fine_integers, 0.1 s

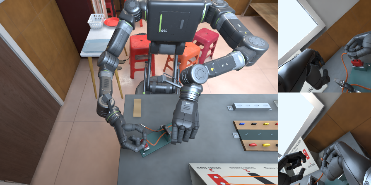R 737 -94 90, 12 99 -8, 99 -12 0, 0, tips 17 38 107, 19 51 108, 7 44 67, -10 42 59, -21 41 54. L 729 -7 114, 47 -8 -88, -85 21 -48, 6, tips 17 -32 107, 18 -62 108, 6 -43 74, -10 -40 66, -21 -39 60. Base. Camera 903 -95 593, -60 -8 -80, -10 99 -2
73684,-9412,9043,-13539,-12058,-12555,0,1730,3808,10687,1907,5133,10829,685,4391,6680,-1041,4177,5934,-2150,4076,5390,72880,-734,11421,-17165,21577,-5226,617,1740,-3169,10668,1804,-6245,10755,606,-4327,7434,-996,-4001,6614,-2102,-3867,5997,0,0,0

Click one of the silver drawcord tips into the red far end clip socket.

73815,-9483,8886,-13544,-12061,-12554,0,1756,4204,10477,1972,4777,10619,682,4391,6692,-1009,4145,5866,-2160,4064,5434,72895,-739,11408,-17166,21576,-5225,623,1745,-3176,10667,1801,-6208,10781,603,-4338,7457,-1005,-4061,6531,-2072,-3865,5992,-12,13,0
